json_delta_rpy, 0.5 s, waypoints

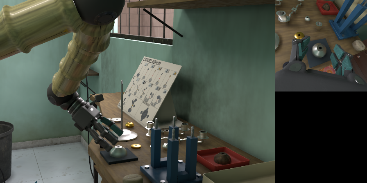R 653 -122 882, 64 -41 -64, -54 -84 0, 75. Camera 282 -1122 1259, 41 89 -20, 91 -41 1

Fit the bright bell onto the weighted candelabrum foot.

{"arm": {"position": {"x": 20.2, "y": -14.2, "z": -20.7}, "rotation": {"roll": 0.0, "pitch": 0.0, "yaw": 0.1}}}
